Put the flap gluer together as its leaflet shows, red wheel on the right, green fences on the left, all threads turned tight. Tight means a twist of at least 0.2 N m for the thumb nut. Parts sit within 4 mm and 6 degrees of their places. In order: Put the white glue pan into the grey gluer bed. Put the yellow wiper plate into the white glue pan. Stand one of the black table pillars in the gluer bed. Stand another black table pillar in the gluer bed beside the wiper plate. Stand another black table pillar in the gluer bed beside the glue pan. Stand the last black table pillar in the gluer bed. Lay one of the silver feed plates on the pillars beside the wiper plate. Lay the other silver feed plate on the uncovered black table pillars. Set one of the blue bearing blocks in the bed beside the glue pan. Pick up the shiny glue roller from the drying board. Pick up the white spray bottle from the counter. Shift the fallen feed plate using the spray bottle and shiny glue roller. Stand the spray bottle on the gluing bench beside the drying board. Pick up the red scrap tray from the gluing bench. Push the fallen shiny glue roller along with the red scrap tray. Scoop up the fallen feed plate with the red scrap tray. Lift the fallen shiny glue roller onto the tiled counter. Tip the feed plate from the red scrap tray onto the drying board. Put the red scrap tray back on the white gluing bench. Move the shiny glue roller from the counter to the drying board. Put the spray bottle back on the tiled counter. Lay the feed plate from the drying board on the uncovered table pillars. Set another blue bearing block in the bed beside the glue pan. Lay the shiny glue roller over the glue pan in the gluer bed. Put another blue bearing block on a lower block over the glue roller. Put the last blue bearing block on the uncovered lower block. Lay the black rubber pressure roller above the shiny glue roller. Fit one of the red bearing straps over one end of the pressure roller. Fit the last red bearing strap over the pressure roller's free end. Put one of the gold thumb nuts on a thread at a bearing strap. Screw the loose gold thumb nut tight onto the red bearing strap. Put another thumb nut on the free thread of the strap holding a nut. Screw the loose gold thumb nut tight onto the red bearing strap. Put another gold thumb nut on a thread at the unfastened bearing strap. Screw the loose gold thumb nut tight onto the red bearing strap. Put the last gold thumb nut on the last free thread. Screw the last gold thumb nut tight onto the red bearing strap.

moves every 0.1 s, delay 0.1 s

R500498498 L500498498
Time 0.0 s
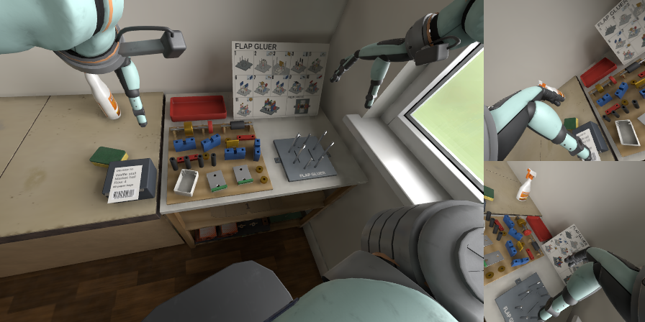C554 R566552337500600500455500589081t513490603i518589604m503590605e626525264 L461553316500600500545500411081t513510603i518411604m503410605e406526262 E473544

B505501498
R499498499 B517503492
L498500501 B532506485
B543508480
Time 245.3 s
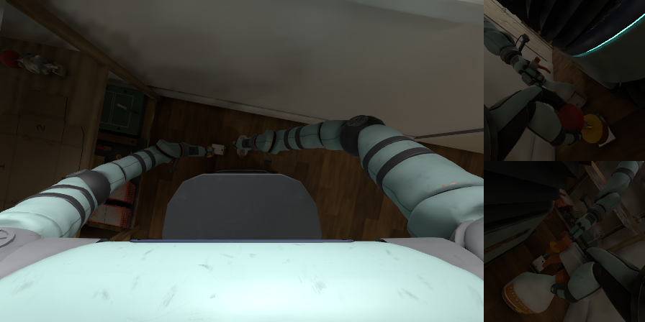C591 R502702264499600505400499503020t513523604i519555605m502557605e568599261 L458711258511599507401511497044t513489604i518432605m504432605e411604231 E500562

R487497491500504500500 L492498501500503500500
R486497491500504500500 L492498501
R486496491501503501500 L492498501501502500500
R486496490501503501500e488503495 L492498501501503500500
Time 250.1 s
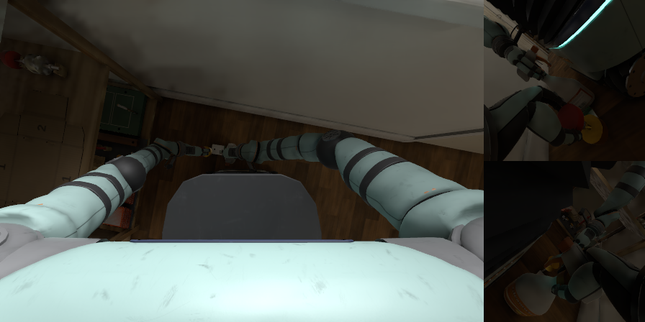C591 R488705256497600501400497505019t512523604i517553605m505558605e556603255 L452718259511599506401511503044t513489604i518432605m504432605e431608240 E500562

Le500502501
Le500502501
Rt504530487i499482492m499486494 Le500502501
Le500502501
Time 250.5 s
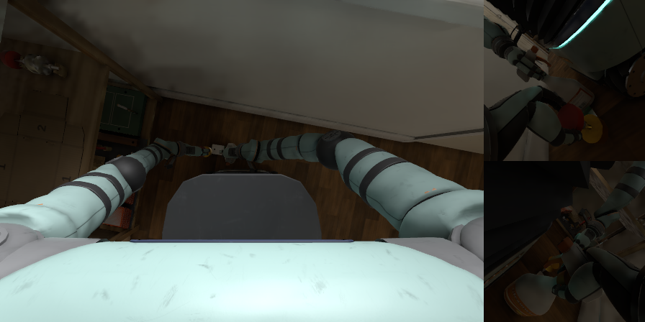C591 R488705256496600501400496505019t511523604i517553605m505558605e556603254 L452718259511599506401511504044t513489604i518432605m504432605e431608240 E500562

Le501502501
Le501502501
Le501502501
Le501502501
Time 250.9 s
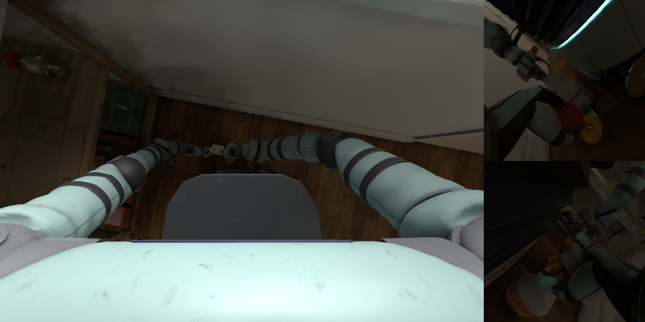C591 R488705256496600501400496505019t511523604i516553605m504558605e556603254 L452718259511599506401511504044t513489604i518432605m504432605e431608240 E500562

Rt505531486 Le501502501
L501497500
R499496499501500500500 L502497499
R498496499
R497496499 L502496500
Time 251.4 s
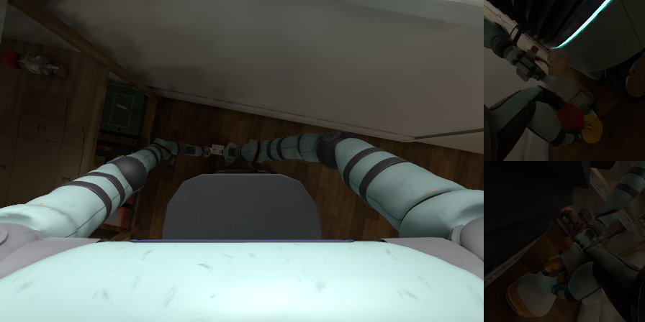C591 R488705255496600502400496505019t512523604i516553605m504557604e556603254 L453719259511599506401511504044t513489604i518432605m504432605e432608240 E500562

R497496499 L502496500e499502501
R497496499e497501501 L502497499e498502500
R498496500e498501501 Le498502500
R498496500e498501501 L501497499e499502500
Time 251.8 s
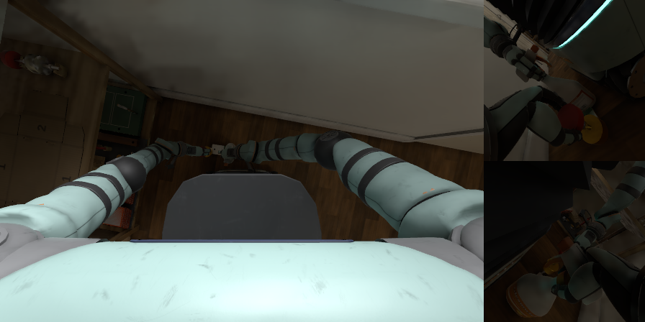C591 R487705255496600502400496505019t512523604i516553605m504557604e555603254 L454719259511599506401511504044t513489604i518432605m504432605e431608239 E500562

R498496499e497501501 L502496499e500501500
R498496499e497501501 L503496499500500499500e499501501
R498496499e497501501 Le499501501
Re498501501 Le500501500
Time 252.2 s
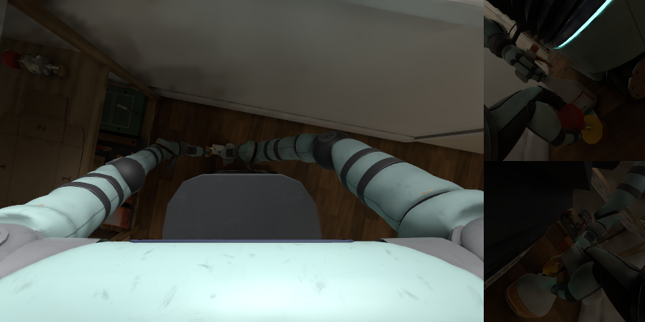C591 R486705255497600502400497505019t512523604i516553605m504557604e554603254 L454718259512599506401511504044t513489604i518432605m504432605e431608239 E500562

Le500501500
Le500501501
Le500501501
Lt503463488i499523495m500515495e500501501
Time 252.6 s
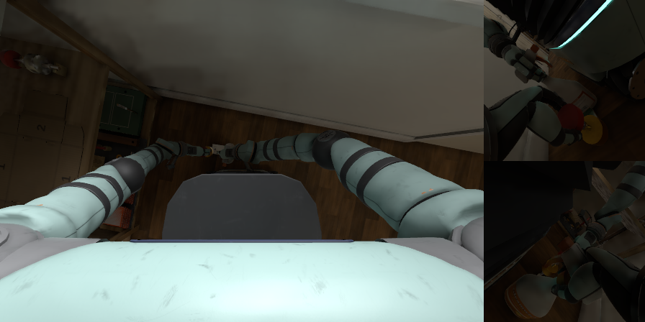C591 R485705255497600502400497505019t512523604i516553605m504557604e554603254 L454718258512599506401512504044t513489604i518432605m504432605e430608239 E500562

R500496500 Le500501501
Le500500501
Le501501501
Le501501501
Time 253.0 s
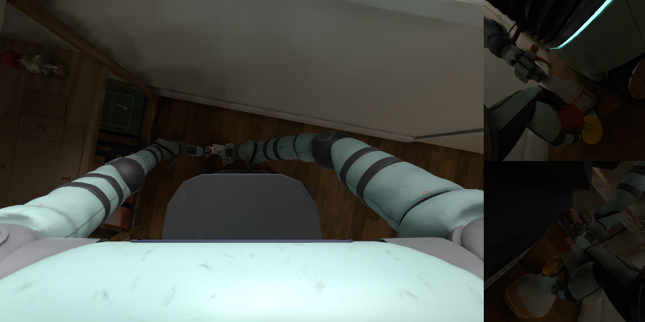C591 R485705255497600502400497505019t512523604i516553605m504557604e554603254 L454718258512599506401512504044t513489604i517432605m503433605e430608239 E500562

Le500501501
L500496500e500500501
Le500500501
Le500501501
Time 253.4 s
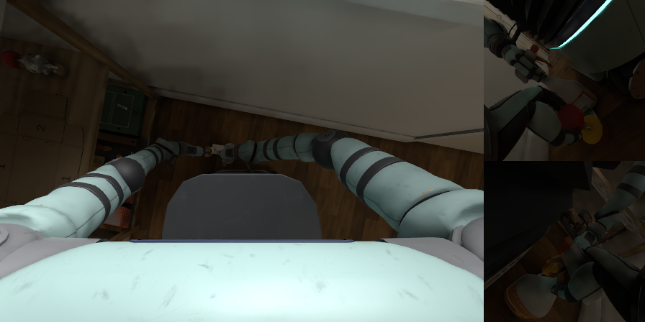C591 R485705255497600502400497505019t512523604i516553605m504557604e554603254 L454718258512599506401512504044t513489604i517432605m503433605e431608239 E500562

R500496500501500502500
Rt505531486
R500495499500500502500 L501496499501500499500
R500495498500500502500 L501495499
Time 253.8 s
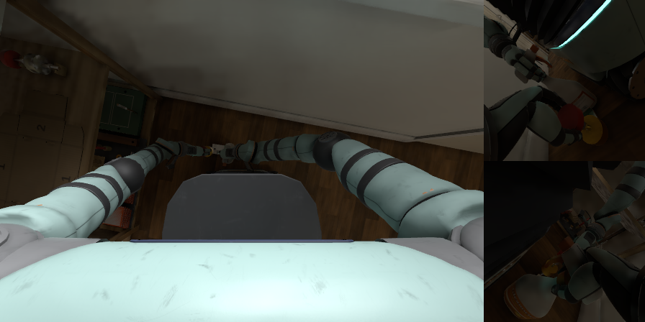C591 R485705255496600502400496505019t512523604i516553604m504557604e554603254 L454718258512599506401511504044t513489604i517432605m503433605e430608239 E500562

L501495499500500499500
R499496500501500502500 L501495499500500498500e517501509
R499496500501500503500 Le520501510
R500495499
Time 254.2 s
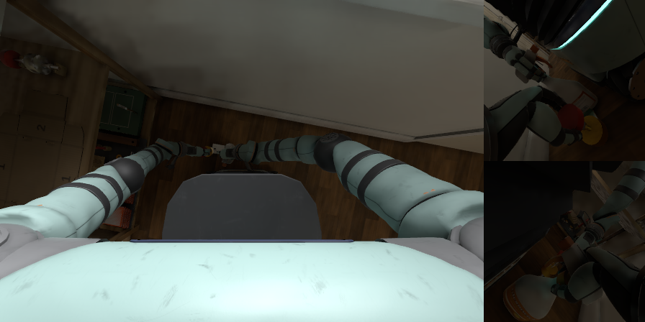C591 R485705254494600502400494505019t513523604i516553604m504557604e555604252 L455718258513599506401513504044t513489604i517432605m503433605e432608239 E500562

R500495498500500502500 L501495500500500499500e503501502
Le502501501
hold
hold
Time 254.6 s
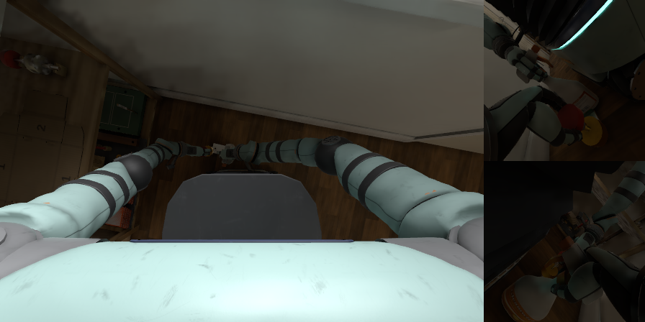C591 R485704254493600501400493505019t513523604i516553604m504556604e556605251 L455718258513599506401513504044t513489604i517432605m503433605e435608241 E500562

R499495500
Lt502462488
hold
hold
